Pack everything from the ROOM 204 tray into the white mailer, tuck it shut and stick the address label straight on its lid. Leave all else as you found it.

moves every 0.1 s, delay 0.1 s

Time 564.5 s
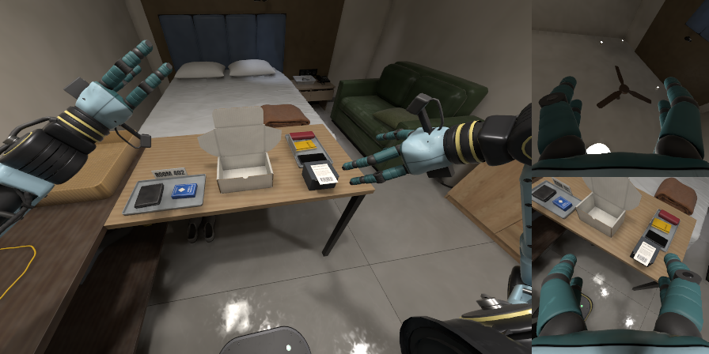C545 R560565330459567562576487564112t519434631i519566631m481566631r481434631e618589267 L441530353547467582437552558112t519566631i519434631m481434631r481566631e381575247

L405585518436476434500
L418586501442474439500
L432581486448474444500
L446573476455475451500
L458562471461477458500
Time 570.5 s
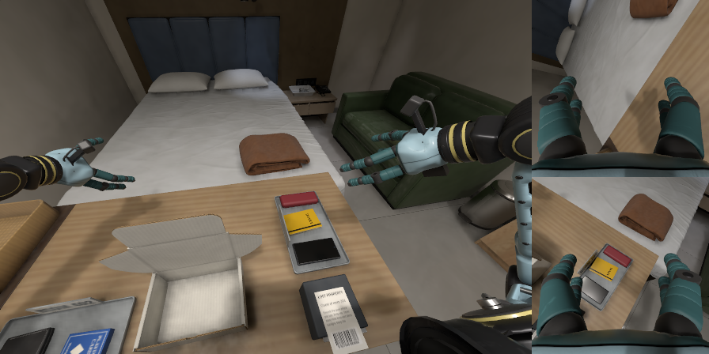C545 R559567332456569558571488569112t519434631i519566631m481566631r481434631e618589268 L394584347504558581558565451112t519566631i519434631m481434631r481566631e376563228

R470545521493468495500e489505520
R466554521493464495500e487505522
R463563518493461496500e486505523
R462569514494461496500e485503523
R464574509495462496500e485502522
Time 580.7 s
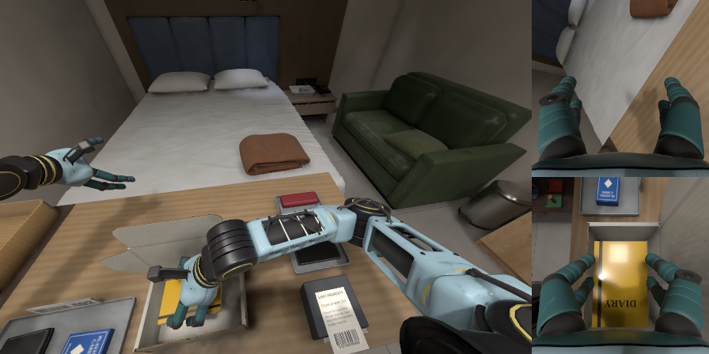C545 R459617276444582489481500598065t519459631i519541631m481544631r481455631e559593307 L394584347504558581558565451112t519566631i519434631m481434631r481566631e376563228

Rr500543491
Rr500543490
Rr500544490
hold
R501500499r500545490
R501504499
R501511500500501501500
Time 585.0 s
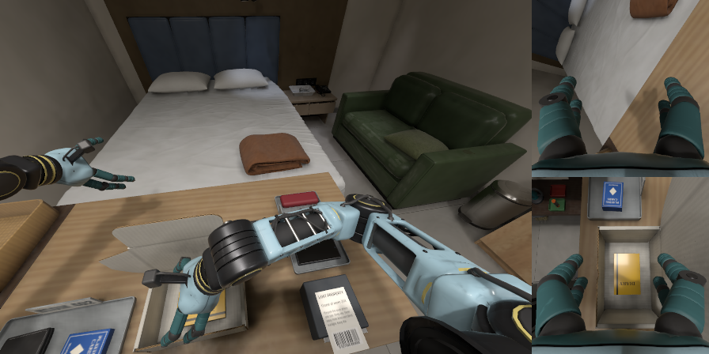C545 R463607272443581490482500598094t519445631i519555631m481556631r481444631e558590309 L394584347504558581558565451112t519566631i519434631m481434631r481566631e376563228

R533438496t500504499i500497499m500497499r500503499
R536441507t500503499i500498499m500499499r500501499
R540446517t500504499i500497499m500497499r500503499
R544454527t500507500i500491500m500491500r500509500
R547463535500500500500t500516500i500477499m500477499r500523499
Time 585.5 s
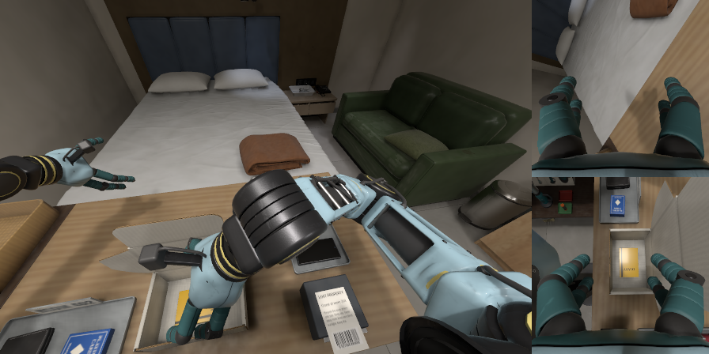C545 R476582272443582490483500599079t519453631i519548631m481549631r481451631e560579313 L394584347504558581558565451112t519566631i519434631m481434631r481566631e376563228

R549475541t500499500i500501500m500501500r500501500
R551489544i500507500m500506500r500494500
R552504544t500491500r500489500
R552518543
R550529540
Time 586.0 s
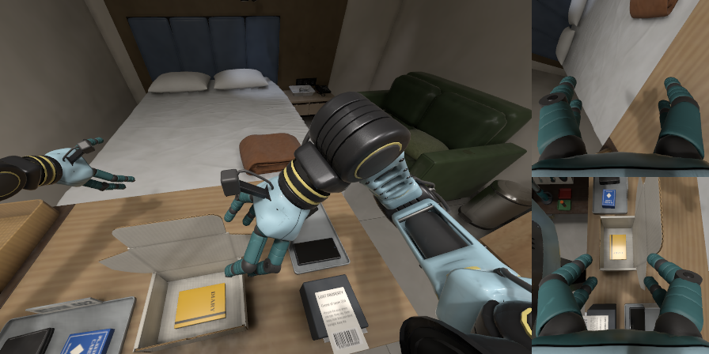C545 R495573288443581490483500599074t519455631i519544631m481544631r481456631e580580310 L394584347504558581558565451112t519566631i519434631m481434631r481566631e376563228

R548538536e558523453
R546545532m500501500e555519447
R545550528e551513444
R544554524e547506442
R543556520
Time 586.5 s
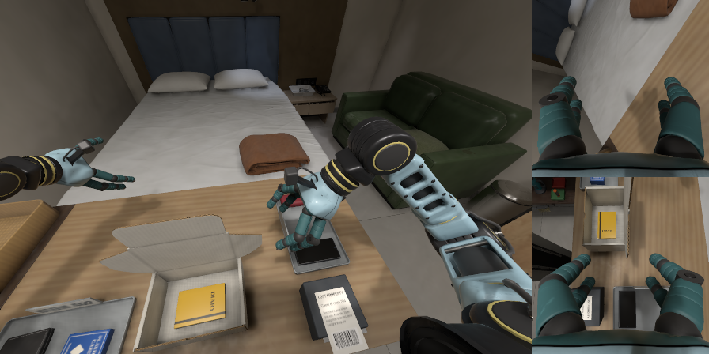C545 R514587303442581490483500598076t519453631i519546631m481546631r481454631e604589291 L394584347504558581558565451112t519566631i519434631m481434631r481566631e376563228

R542558517
R541559514501501498500
R540558512
R539557510
R534550508
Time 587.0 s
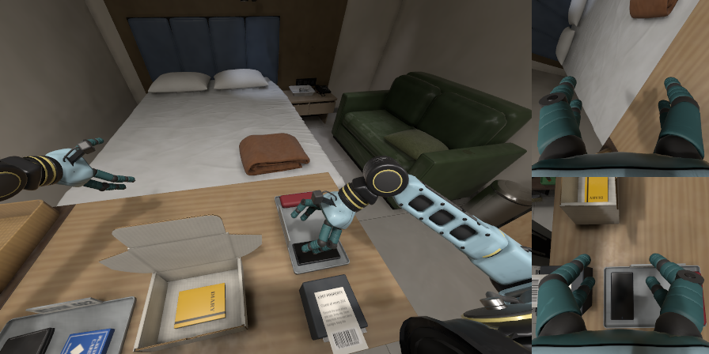C545 R530611311442581490483500599076t519453631i519546631m481546631r481454631e618587269 L394584347504558581558565451112t519566631i519434631m481434631r481566631e376563228

R526538505
R517525503
R511516501
R507510501
hold
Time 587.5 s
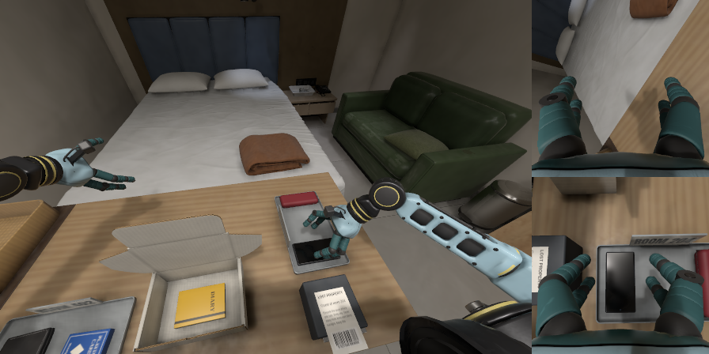C545 R540626313443582491484500599076t519453631i519546631m481546631r481454631e621586261 L394584347504558581558565451112t519566631i519434631m481434631r481566631e376563228

hold
hold
hold
R500508499
R500518499
R500531499
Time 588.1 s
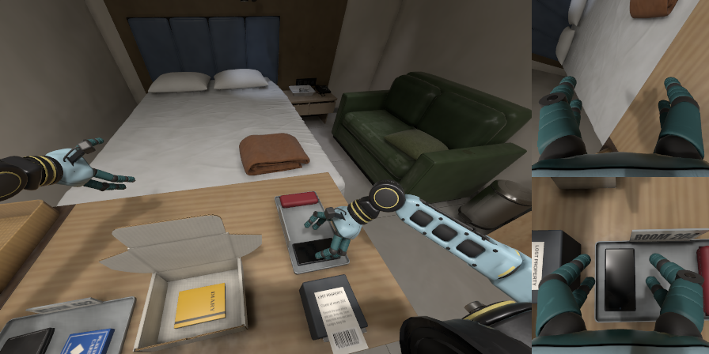C545 R541628313443582491484500599076t519453631i519546631m481546631r481454631e621586260 L394584347504558581558565451112t519566631i519434631m481434631r481566631e376563228

R500538500
R500537500
R500530499
R501520499
R501513499
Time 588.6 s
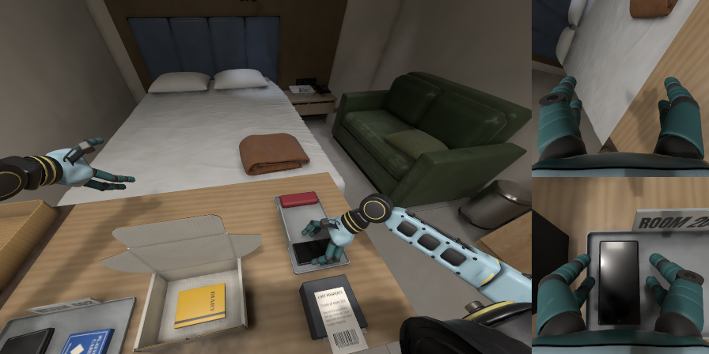C545 R541640314443582491483500599076t519453631i519546631m481546631r481454631e619591259 L394584347504558581558565451112t519566631i519434631m481434631r481566631e376563228

hold
hold
Rt500510500i500490500m500490500r500510500
Rt500507500r500511500
Rt500516499i500475498m500474498r500527498
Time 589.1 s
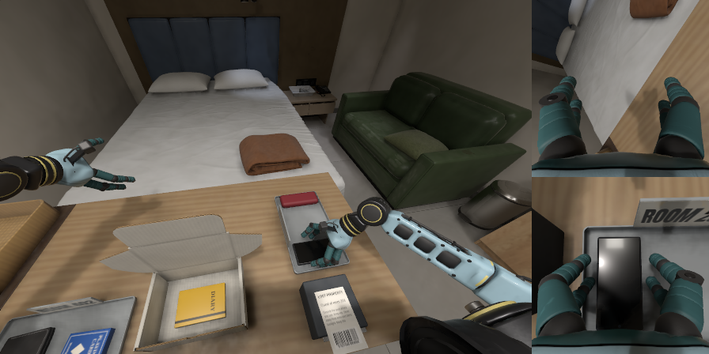C545 R541644314444582491484500599073t519456631i519544631m481546631r481454631e619592259 L394584347504558581558565451112t519566631i519434631m481434631r481566631e376563228

Rt500525495i500463490m500459490r500542490
Rt500524495i500466489m500459489r500542489
Rt500492501i500514502m500496500r500505500
Rm500496500r500506500
Rm500495500r500507500
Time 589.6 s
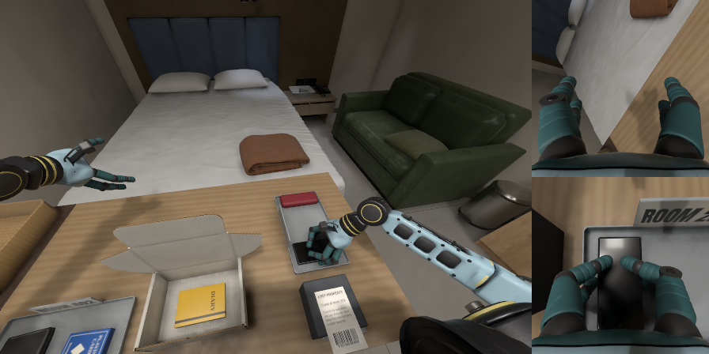C545 R541644314444582491484500599014t519480628i519510625m481540631r481459631e619592259 L394584347504558581558565451112t519566631i519434631m481434631r481566631e376563229

Rt500494501i500512501m500493500r500508500
Rm500492500r500509500
Rm500491500r500510500
Rm500490500r500511500
R500502499m500489500r500512500
R500499499m500488500r500513500
R500492499m500487499
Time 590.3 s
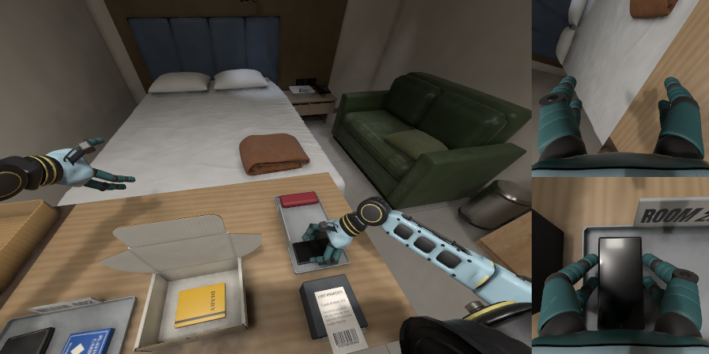C545 R541644314444582491484500599056t519464631i519536631m481541631r481459631e619592259 L394584347504558581558565451112t519566631i519434631m481434631r481566631e376563228

R500481499m500486499r500514500
R500468499m500485499r500515499e505492502
R501459498m500484499r500516499
R501458498
R500464499m500483498r500517498
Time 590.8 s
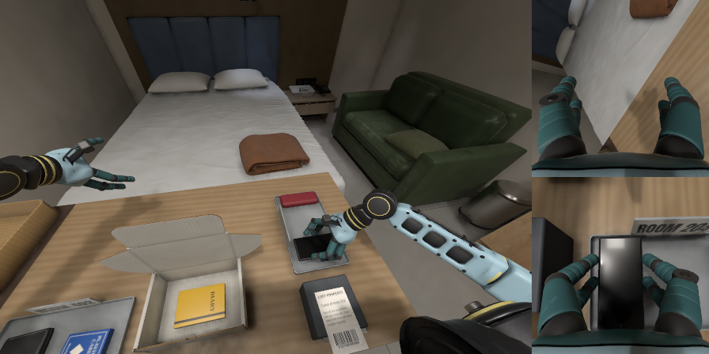C545 R541634314444582491484500599056t519464631i519536631m481541631r481460632e620589259 L394584347504558581558565451112t519566631i519434631m481434631r481566631e376563228

R500475500m500482498r500518498
Rm500481498r500519498
Rm500480498
Rm500480497r500520497
Rm500479497r500521497
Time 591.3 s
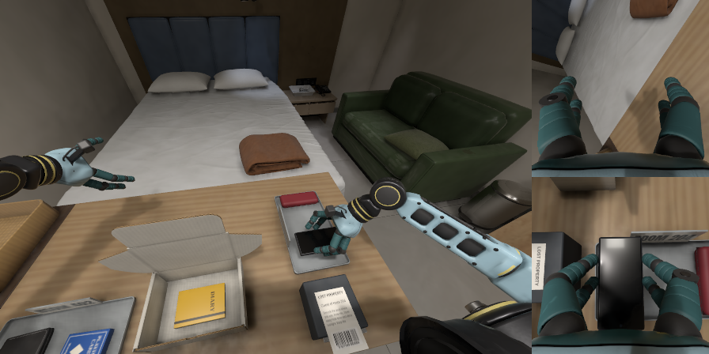C545 R541626314444582491484500599056t519464631i519536631m481541631r481460632e621586260 L394584347504558581558565451112t519566631i519434631m481434631r481566631e376563228

Rm500478497
R500498498r500522496
R498494498m500477496r500523496
R495487497m500476496r500524496
R489475496m500475496
R483461493m500474495r500525495
R476449491
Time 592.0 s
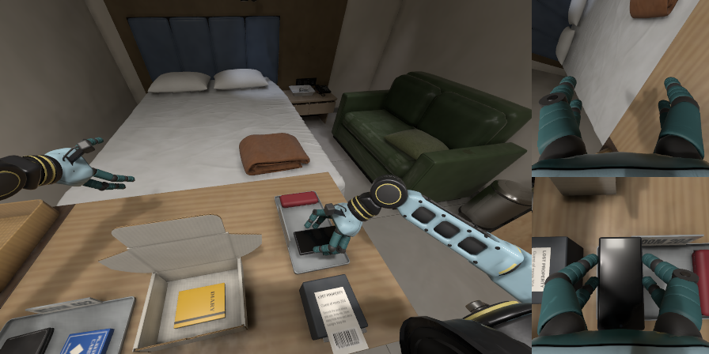C545 R539622313443582491484500599056t519464631i519536631m481540631r481460631e621586262 L394584347504558581558565451112t519566631i519434631m481434631r481566631e376563228

R471441488m500473495r500526495
R468437486m500472495
R467437483m500472494r500527494
R466438481m500471494r500528494
R464440478r500529494
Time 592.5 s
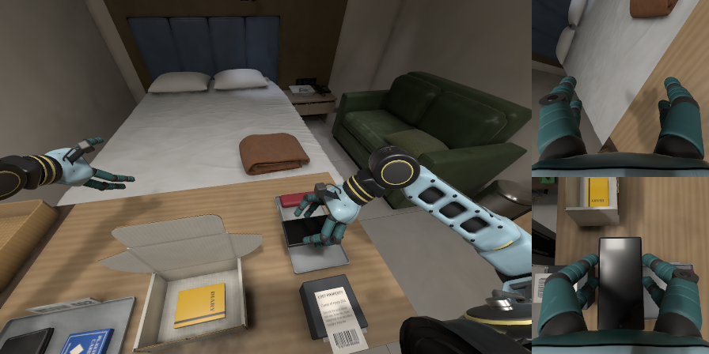C545 R528600309444582491484500599056t519464631i519536631m481540631r481460631e617584275 L394584347504558581558565451112t519566631i519434631m481434631r481566631e376563228

R461443473m500470494
R458447470m500469493r500530493
R453454465r500531493
R450462462500499501500m500468493
R446473459m500467492r500532492
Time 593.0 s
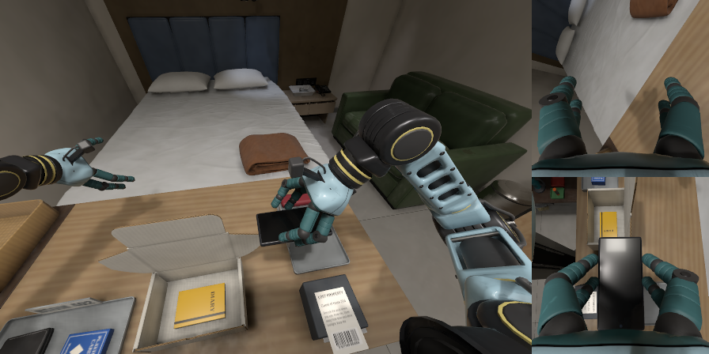C545 R512577298444582491484500599056t519464631i519536631m481540631r481460631e600581298 L394584347504558581558565451112t519566631i519434631m481434631r481566631e376563228

R444485457
R444499456m500466492r500533492
R445511455499499502500m500466491r500534491e437494517
R448524457m500465491
R451534460m500464491r500535491
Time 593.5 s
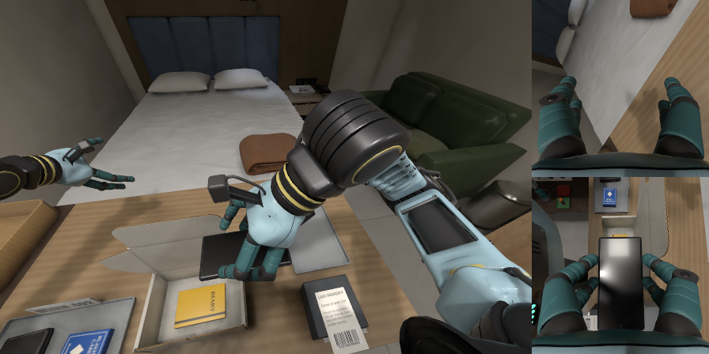C545 R489572282445583491483500599056t519464631i519536631m481540631r481460631e574573314 L394584347504558581558565451112t519566631i519434631m481434631r481566631e376563228

R456544467
R459551475m500463490r500536490
R463557487
R466561497m500462489r500537490
R471564508500499501500r500538489
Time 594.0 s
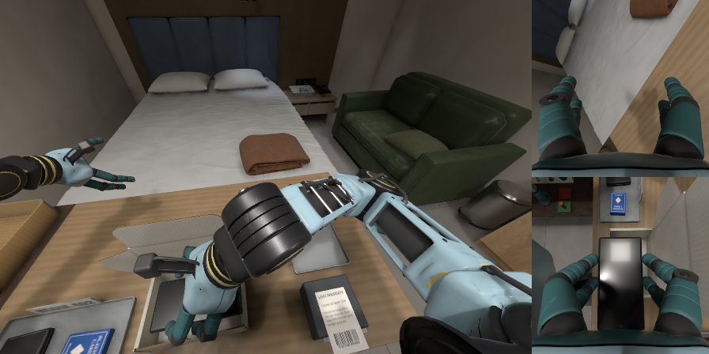C545 R472588270444582490483500599056t519464631i519536631m481540631r481460631e558579313 L394584347504558581558565451112t519566631i519434631m481434631r481566631e376563228

R475565514m500461489
R479567518
R483568518r500539489e510525487
R489567514m500460489e511523487
R494563509r500540489e510522487
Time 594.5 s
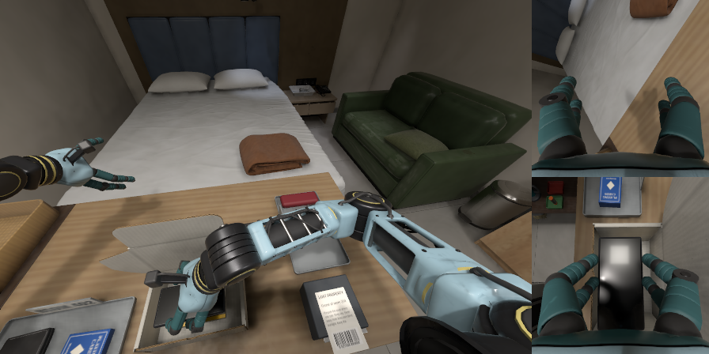C545 R459617275444582489482500598056t519464631i519536631m481540631r481460631e559590308 L394584347504558581558565451112t519566631i519434631m481434631r481566631e376563228

R498552504m500459488e509519488
R501540501r500541488e507515490
R502528500e505510493
R502520499t500493500i500507500m500464491r500535491
R501512499t500483500i500517500m500474498r500526498
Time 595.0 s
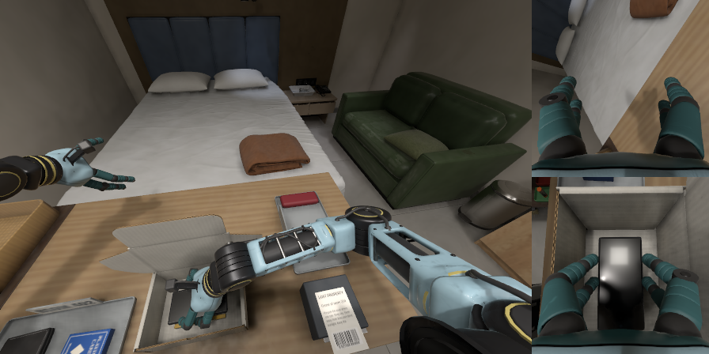C545 R457637277444582489482500598056t519464631i519536631m481540631r481460631e562597304 L394584347504558581558565451112t519566631i519434631m481434631r481566631e376563228

Rm500476499r500523499
R501501499m500478499r500521499
Rm500481499r500519499
Rm500483500r500516500
Rm500485500r500514500
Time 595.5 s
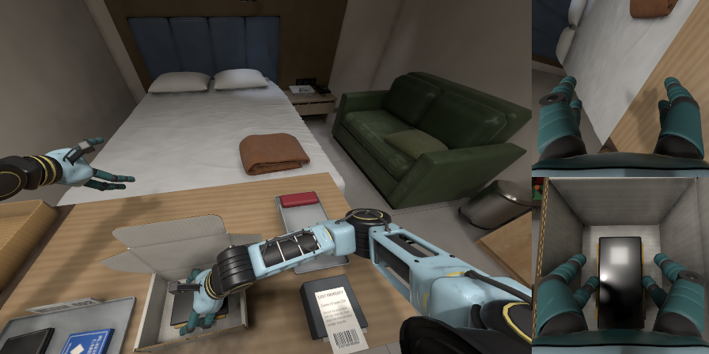C545 R458640277444582490482500598089t519447631i519553631m481541633r481460633e562598303 L394584347504558581558565451112t519566631i519434631m481434631r481566631e376563228

Rm500488500r500511500
Rm500490500r500509500
Rm500493500r500507500
R501500500m500495500r500504500
R501495500m500497500r500502500
R500487500m500500499r500499500
R500474499m500502499r500498500
R501465499m500504499r500496499
R502471499m500510499r500491499
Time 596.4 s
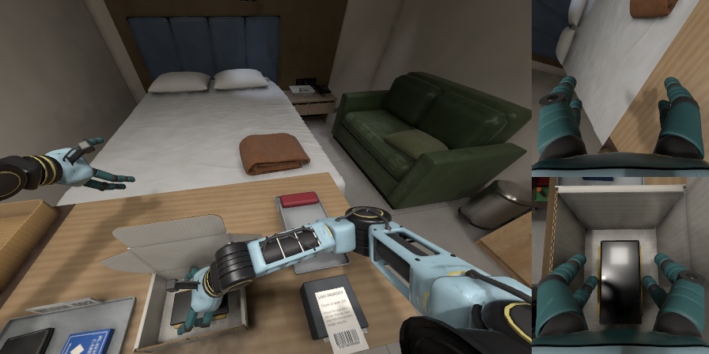C545 R457635277444582490482500598090t519447631i519553631m481542632r481457633e562597304 L394584347504558581558565451112t519566631i519434631m481434631r481566631e376563228

Rm500510499r500491499
Rm500508499r500493499
Rr500496499
hold
hold
R501486498
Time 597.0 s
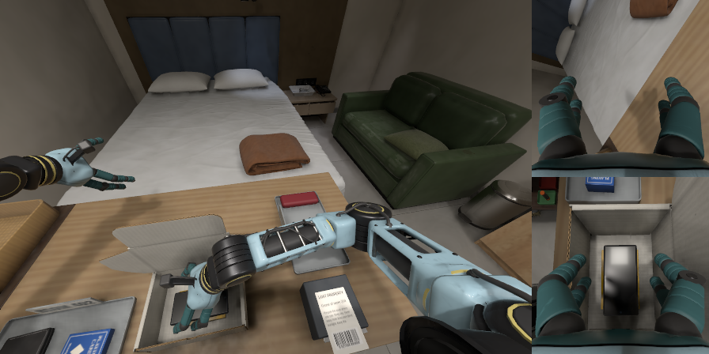C545 R458630277444582490482500598090t519447631i519553631m481553631r481447631e561595306 L394584347504558581558565451112t519566631i519434631m481434631r481566631e376563228

R503471497
R508453493e495481511
R514442489e496476514
R521436485
R526434483t500505500i500494500m500494500r500506500
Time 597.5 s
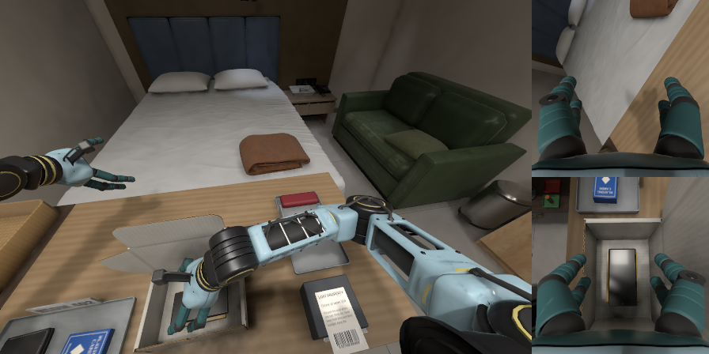C545 R459617276443582490482500598090t519447631i519553631m481553631r481447631e560590308 L394584347504558581558565451112t519566631i519434631m481434631r481566631e376563228

R531434485t500511500i500488500m500488500r500512500
R534434490t500511500i500488500m500488500r500512500
R537436498t500502500i500495500m500495500r500504500
R540440508t500511499i500482499m500482499r500518499
R543446520t500504500i500494500m500494500r500506500
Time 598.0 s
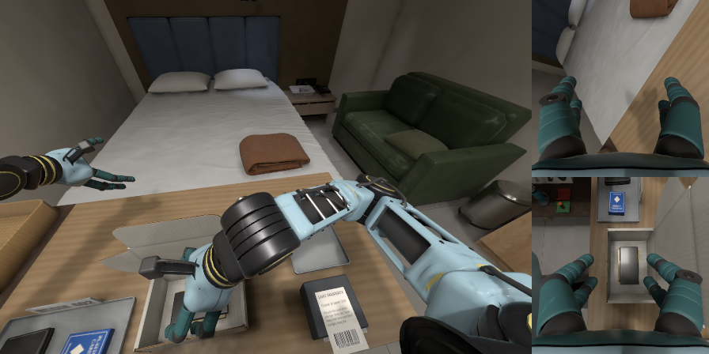C545 R471590271443582490482500598069t519457631i519542631m481542631r481458631e561579313 L394584347504558581558565451112t519566631i519434631m481434631r481566631e376563228

R546453530t500514498i500480497m500480497r500520497
R548465540t500498500i500506500m500506500r500494500
R549478547r500492500
R547493553
R545507555t500497500
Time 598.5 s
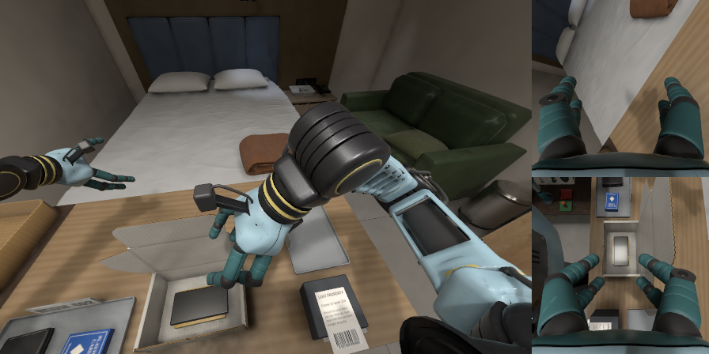C545 R489573284443582490482500598055t519463631i519534631m481534631r481465631e576574313 L394584347504558581558565451112t519566631i519434631m481434631r481566631e376563228

R543518557
R540527557
R537532557
R535536557
R533539556501501499500
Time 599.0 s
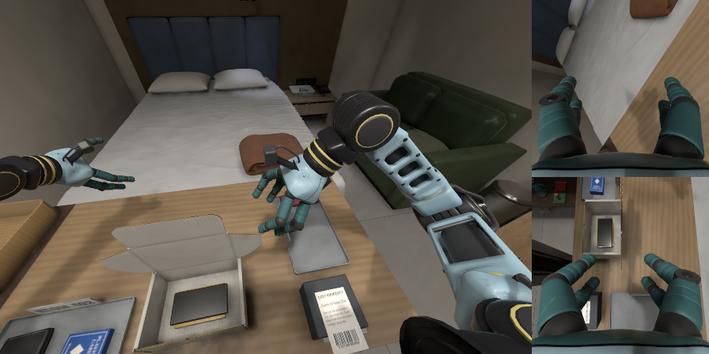C545 R505579306443581489481500598063t519460631i519539631m481539631r481461631e596581302 L394584347504558581558565451112t519566631i519434631m481434631r481566631e376563228

R532541556
R530543555
R529544555
R529545555
R528545555
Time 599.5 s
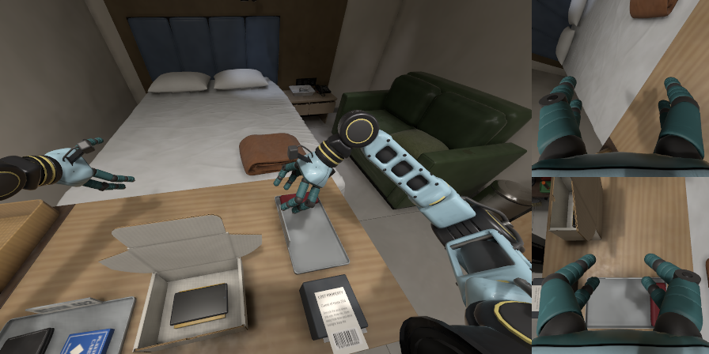C545 R516593327443581489482500598063t519460631i519539631m481539631r481460631e603584294 L394584347504558581558565451112t519566631i519434631m481434631r481566631e376563228

R528546554
R527546553
R526545552
R524542549
R519533538
